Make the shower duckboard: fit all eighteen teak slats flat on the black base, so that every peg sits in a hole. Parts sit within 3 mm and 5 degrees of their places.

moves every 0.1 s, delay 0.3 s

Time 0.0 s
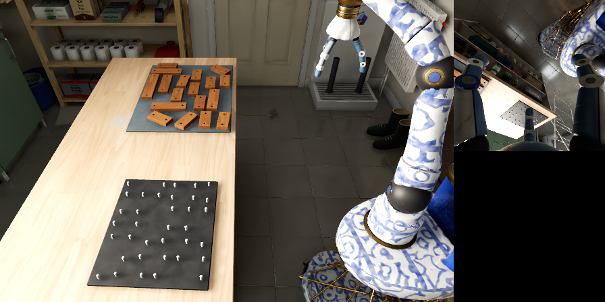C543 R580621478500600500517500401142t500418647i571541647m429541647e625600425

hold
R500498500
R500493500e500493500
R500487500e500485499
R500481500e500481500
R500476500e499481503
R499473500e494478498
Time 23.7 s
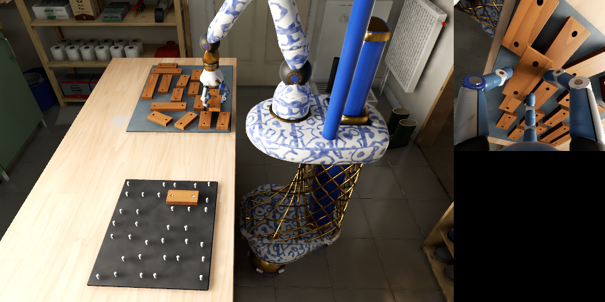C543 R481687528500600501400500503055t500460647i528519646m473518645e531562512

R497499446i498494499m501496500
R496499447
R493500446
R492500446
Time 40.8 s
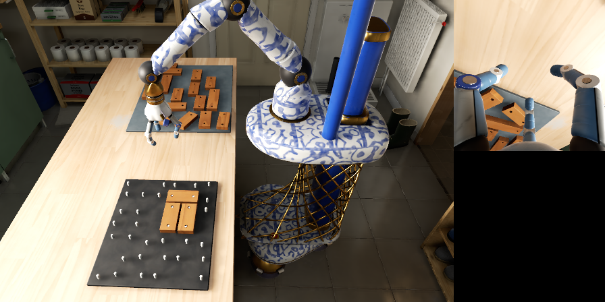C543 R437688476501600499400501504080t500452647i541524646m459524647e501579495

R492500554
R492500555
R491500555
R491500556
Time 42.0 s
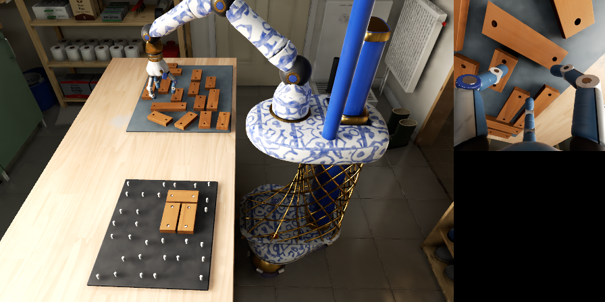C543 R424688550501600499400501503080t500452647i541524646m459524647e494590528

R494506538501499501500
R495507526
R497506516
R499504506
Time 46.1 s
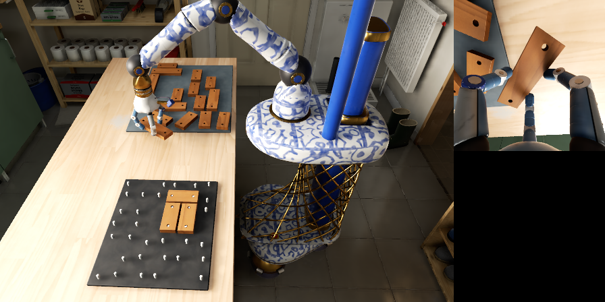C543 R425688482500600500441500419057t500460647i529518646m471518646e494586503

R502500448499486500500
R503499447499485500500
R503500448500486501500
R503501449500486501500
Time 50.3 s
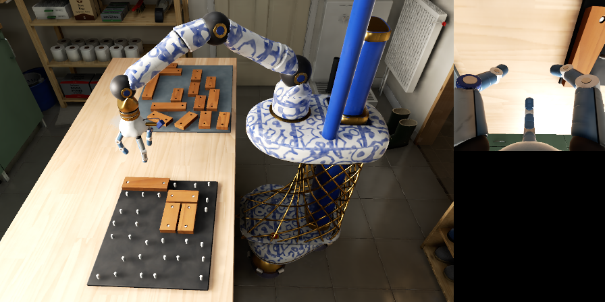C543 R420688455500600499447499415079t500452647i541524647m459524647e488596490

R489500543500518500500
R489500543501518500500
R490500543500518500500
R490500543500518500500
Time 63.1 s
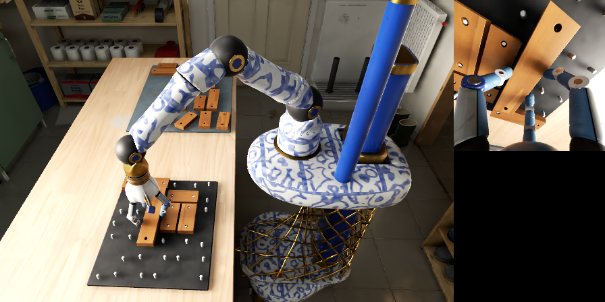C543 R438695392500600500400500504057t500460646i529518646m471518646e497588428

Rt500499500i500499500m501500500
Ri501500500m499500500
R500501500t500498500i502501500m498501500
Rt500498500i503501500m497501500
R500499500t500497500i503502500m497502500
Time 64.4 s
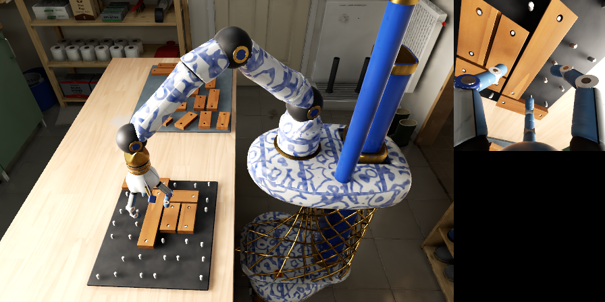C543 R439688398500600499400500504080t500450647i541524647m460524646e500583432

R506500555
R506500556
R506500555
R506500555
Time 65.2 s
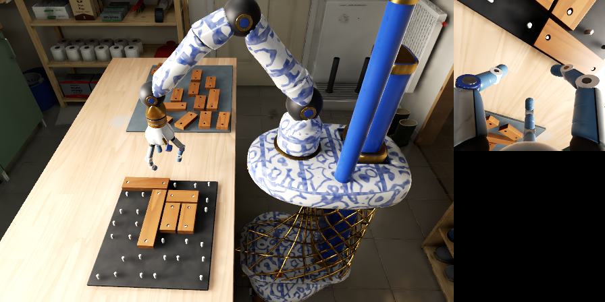C543 R443688446499600499400500504080t500452647i541524646m459524646e506574454

R506500554
R506500555
R506500555
R506500554
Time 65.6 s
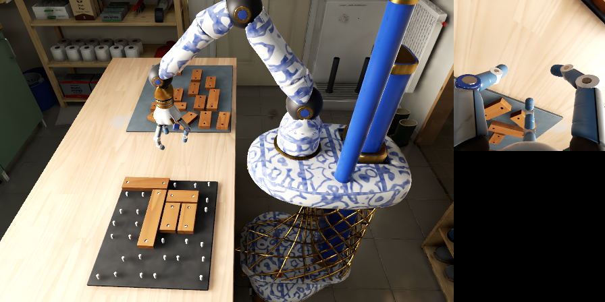C543 R445688468500600499400500504080t500452647i541524646m459524646e508573464

R505500554
R505499554
R506500554
R506500554
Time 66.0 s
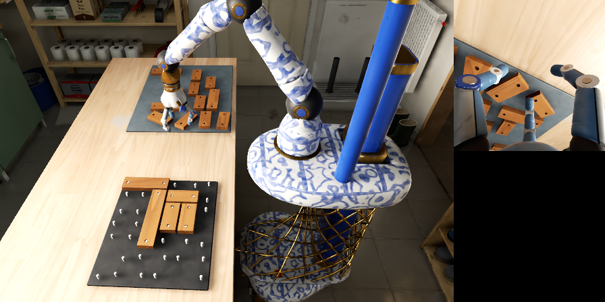C543 R448688492499600499400500503080t500452647i541524646m459524646e508575474

R506500555
R506500555501500500500
R506500554
R506500554
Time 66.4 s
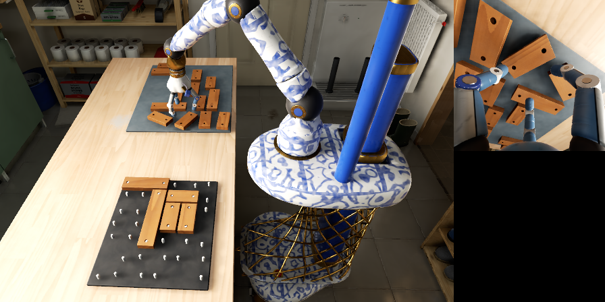C543 R450688519500600499400500503080t500452647i541524646m459524646e508579485

R506500555
R506500553
R505503547501500500500
R504506538
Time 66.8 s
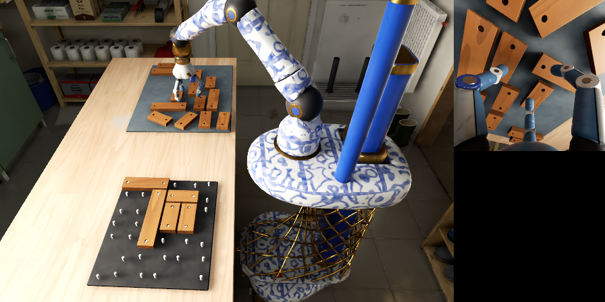C543 R452688544500600499400500503080t500452647i541524646m459524646e507587497

R503507526
R501506515
R500503507
R500501502
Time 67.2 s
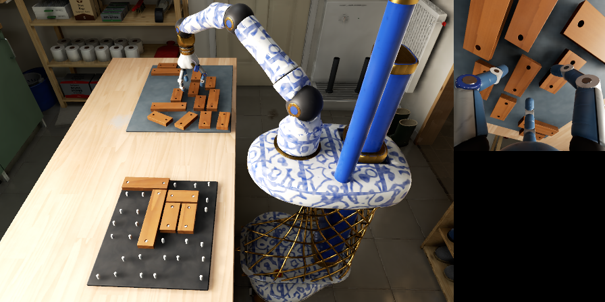C543 R455689565500600499400500503080t500452647i541524646m459524646e506598509

hold
hold
R498505500t500503500i498498500m502498500
R497511500t500508500i493496500m507495500
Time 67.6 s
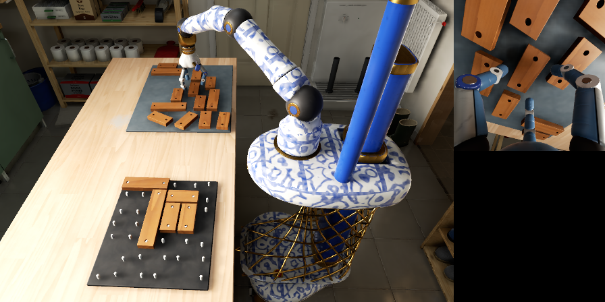C543 R455691569500600500400500503080t500452647i541524646m459524646e506602511

R498514500t500501500i499499500m501499500
R500514500500499500500t500505499i494496499m506497499
R500509500t500502500i498499500m502499500
R500503500t500505500i496498500m504498500
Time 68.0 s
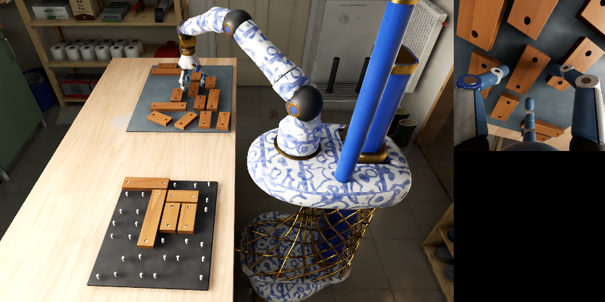C543 R454693569500600500400500503075t500455647i540523647m460523646e505603512

Rt500504500i496498500m504498500
Rt500502500i499500500m501500500
Rt500503499i496498499m504498499
R500498500t500505499i494496499m506496499
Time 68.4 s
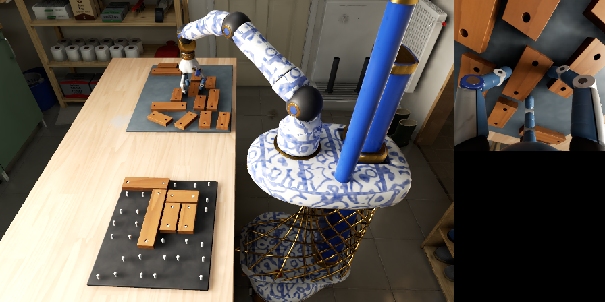C543 R454697569500600500400500502066t500459647i535520646m465520646e505605512

R500487499
R500477497t500507499i495496499m505496499
R497478487t500508499i496496499m503496499
R493484474i498496499
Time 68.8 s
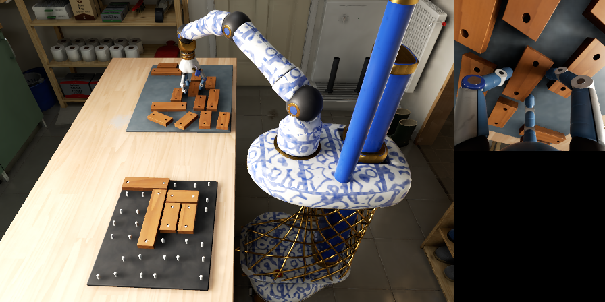C543 R454697569500600500400500502059t500460646i531519646m469519646e505605512

R489491461t500507499i498495500m502495500
R487496453
R487499451
R486499449i498494499m501495499
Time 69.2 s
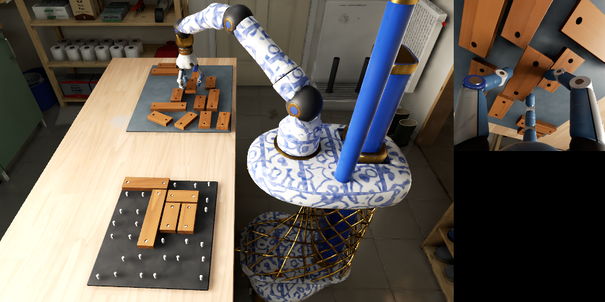C543 R452688561500600500400500502057t500461647i529519646m471519646e506598508

R486499450
R487500450499501500500t500506499i500495499m500495499
R487500450
R486499449i500495499
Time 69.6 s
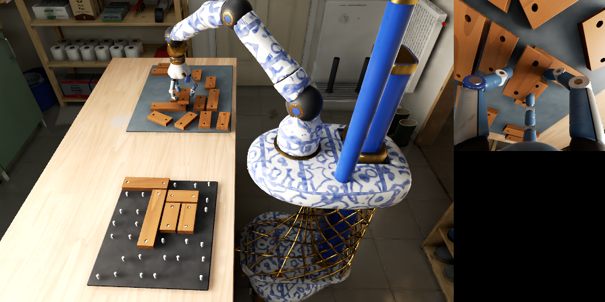C543 R446688539500600501400500502057t500461647i529519646m471518646e504588496

R486499449t500507498
R487500450t500508498
R487500450
R487499451
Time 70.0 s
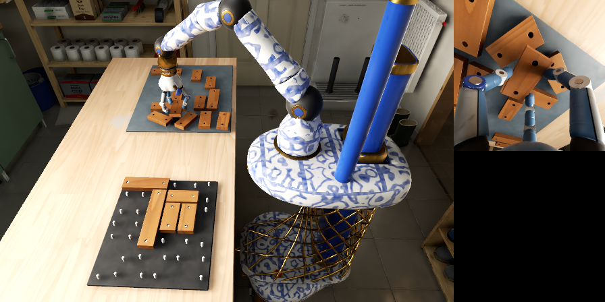C543 R441688519500600500400500503057t500460647i530518646m470518646e503583485

R486499450
R486500450
R487500450
R487500450
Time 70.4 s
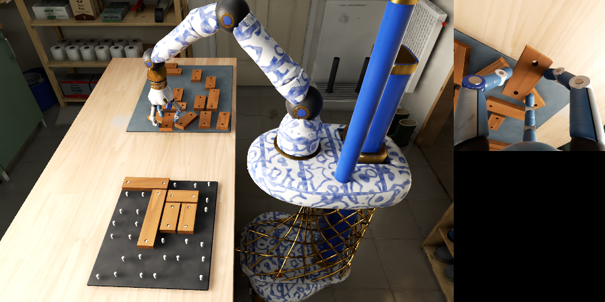C543 R436688497500600500400500503057t500460647i530518646m470518646e501581475

R487500450
R487499450
R487499450
R487500451
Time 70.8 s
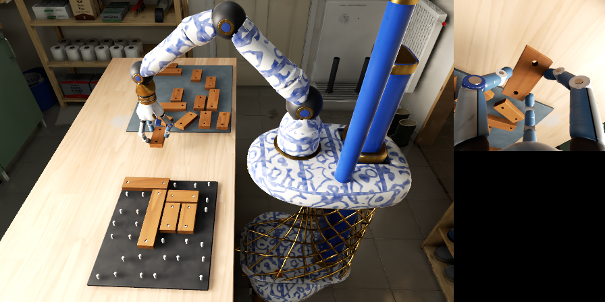C543 R429688471500600500400500503057t500460647i530518646m470518646e498581465

R486500451
R487500450
R487500449
R487500449
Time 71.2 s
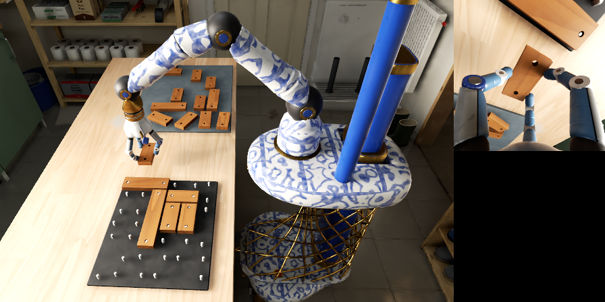C543 R424688452500600500400500503057t500460647i530518646m470518646e494584455

R487499450
R487500452
R488503457
R490506464500501501500
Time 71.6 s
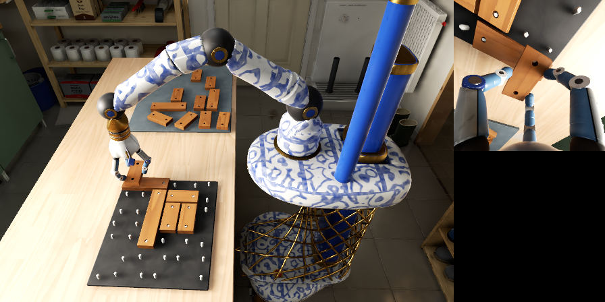C543 R418688429501600500400501503057t500460647i530518646m470518646e490590444

R494507476
R497506486
R498503494
hold
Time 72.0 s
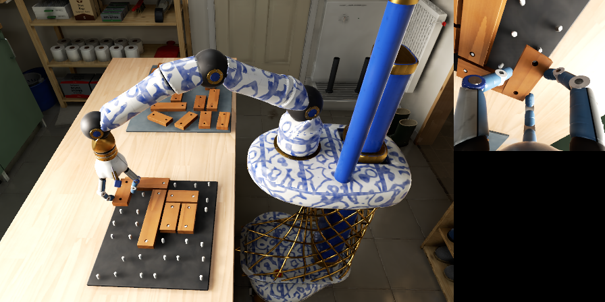C543 R413690409500600501400500504057t500460647i530518646m470518646e486600434

hold
hold
R500502500499500500500
R500505500
R500506501499499500500
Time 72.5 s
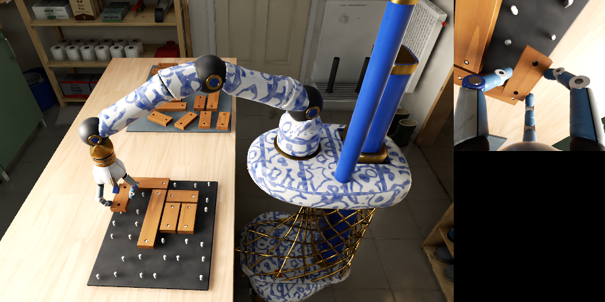C543 R412691406500600500400500504057t500460647i530518646m470518646e485602432

R500507501
R501509500
R501511500
R500508500
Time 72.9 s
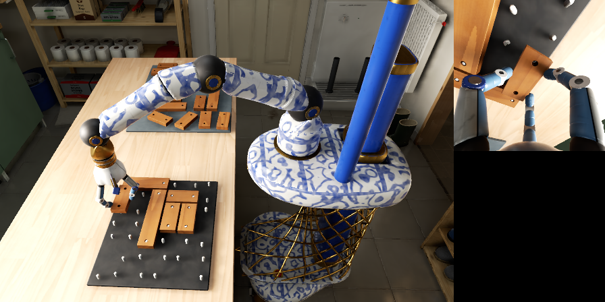C543 R412693406500600499400500504057t500460647i530518646m470518646e485603433

R500503500
hold
hold
R500500500t500506499i500496500m500496500
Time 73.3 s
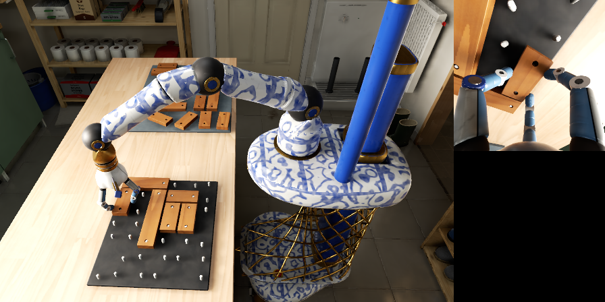C543 R412697406500600499400500503057t500460647i530518646m470518646e484604433

Rt500502500i500499500m500499500
Rt500499500i501500500m499500500
Rt500499500i501501500m499501500
Rt500498500i502501500m498501500
R500498500t500498500i503501500m497501500
R500488500t500494500i507503500m493503500
R501478502t500493499i510504500m491505500
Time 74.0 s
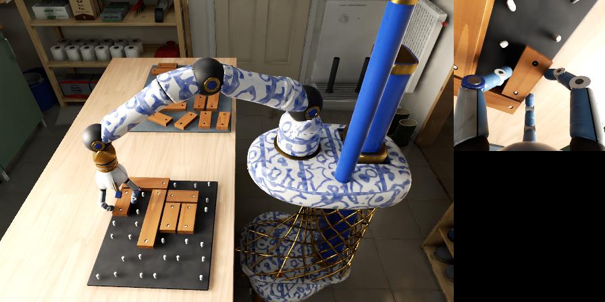C543 R412697406500600499400500503059t500459647i530519646m470519646e484604433

R503478514t500496499m492504500
R505484528t500498500
R507492542
R509497551
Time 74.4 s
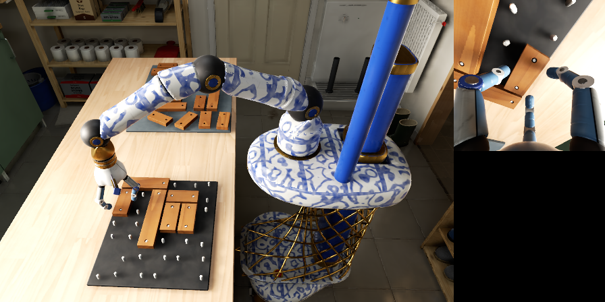C543 R412694406500600499400500503068t500455647i534521646m466521646e485602433

R509499553
R509499553
R509500554
R509500555
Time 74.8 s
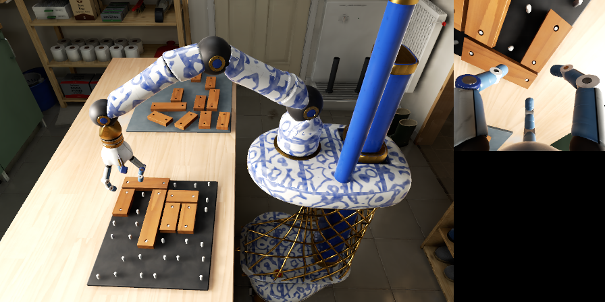C543 R415688424499600499400499503079t500451647i541524646m459524646e488593442

R509499554
R510500554
R510500554
R509500553
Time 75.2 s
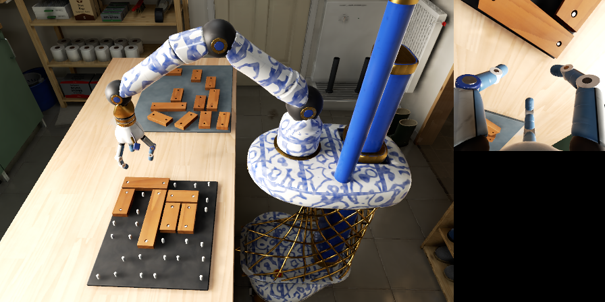C543 R419688448499600498400499503079t500451647i541524646m459524646e491587454

R509500553501500500500
R509499554
R509499554
R509500553
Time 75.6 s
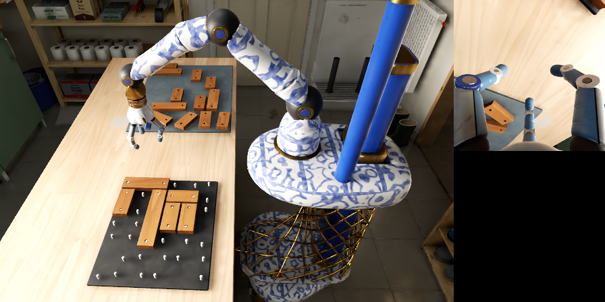C543 R423688469500600498400500503079t500451647i541524646m459524646e494585465

R509500553
R509500554
R510500554501500499500
R510500554
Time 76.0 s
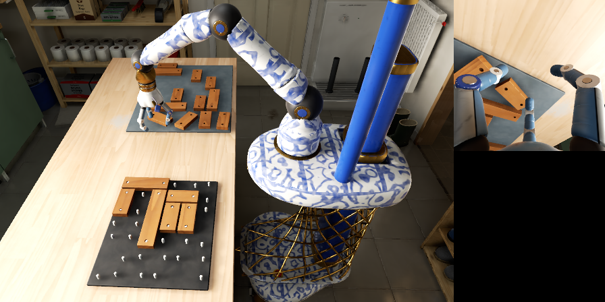C543 R427688496499600499400499503079t500451647i541524646m459524646e496586475

R509500553
R509500553
R509500555
R509500553
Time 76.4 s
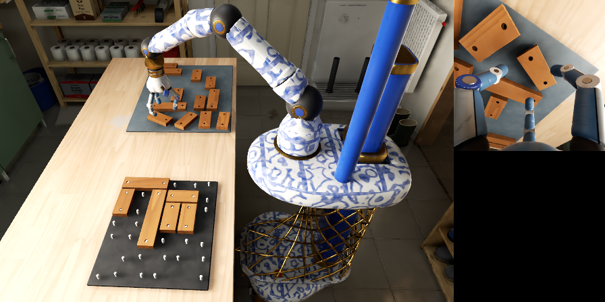C543 R431688520500600499400500503079t500451647i541524646m459524646e496590487

R508503546
R507506537
R505507526
R503506515
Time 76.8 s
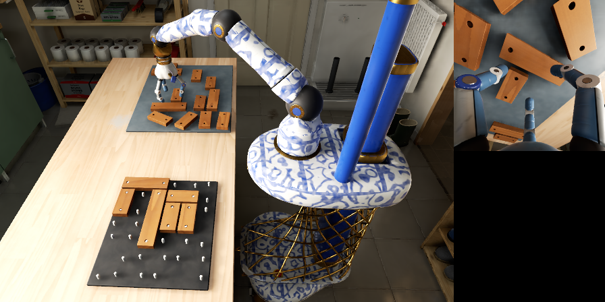C543 R435688543501600499400501503080t500451647i541524646m459524646e497599499

R500503506
R500501502
hold
hold
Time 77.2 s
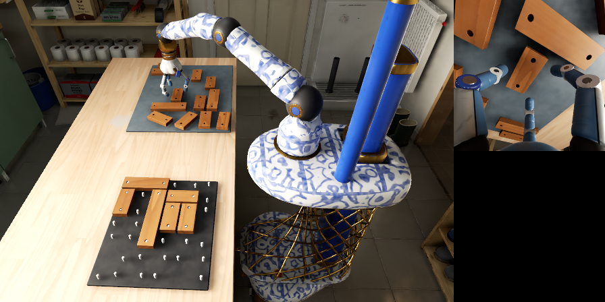C543 R437690555500600499400500503080t500451647i541524646m459524646e497607506

R499505500t500503500i498499501m502498501
R498510500t500509500i493496501m507496501
R499514501500499500500t500502500i499499500m501499500
R500515500t500505499i494496499m506496499
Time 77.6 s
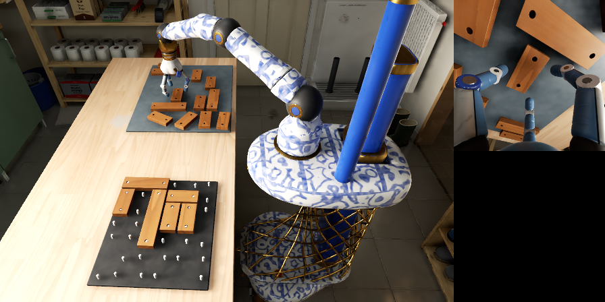C543 R437691556500600500400500503080t500451647i541524646m459524646e497607506

R500509500t500502500i498499500m502499500
Rt500505500i496498500m504498500
R500500500t500505500i496498500m504498500
Rt500501500i499499500m501499500
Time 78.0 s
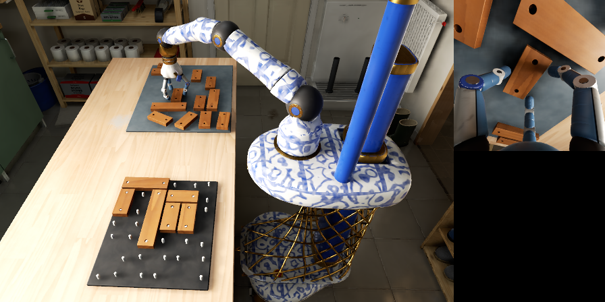C543 R436697556500600500400500502070t500456647i537522646m463521646e496610507

Rt500503499i495497499m505497499
R500498500t500505499i494496499m506496499
R500488500t500507499i493495499m507495499
R500477498t500508499
R499477486i497496499m503495499
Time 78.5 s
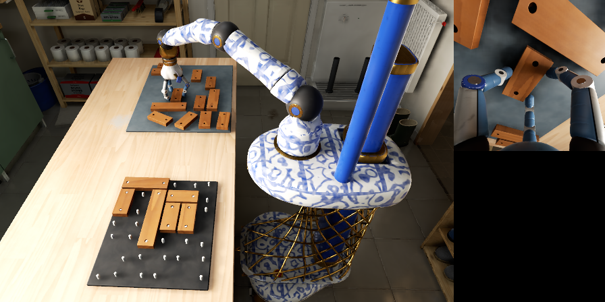C543 R436697556500600500400500502062t500460647i533520646m467520646e496610507

R498483471t500507499i499495499m501495499
R497491458i500495499m500495499
R496496450t500506499i501495500m499496500
R495499446i502496500
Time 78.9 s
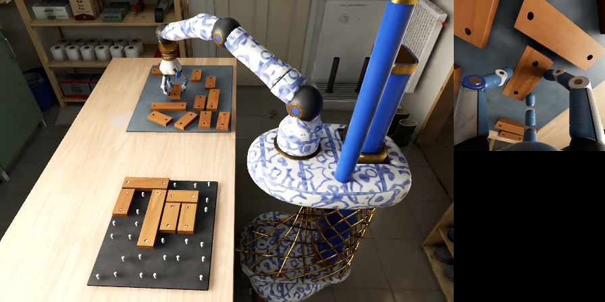C543 R436690554500600500400500502055t500461647i528519646m472518646e497605504

R496500445i501495500m499495500
R496499446
R496499447500501500500
R495500445
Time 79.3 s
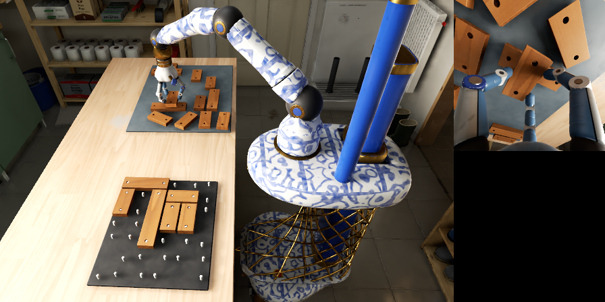C543 R435688536500600500400500502056t500460647i529518646m471518646e498593493

R495499445
R495499446i501496500m499496500
R496500446
R496500446499500500500
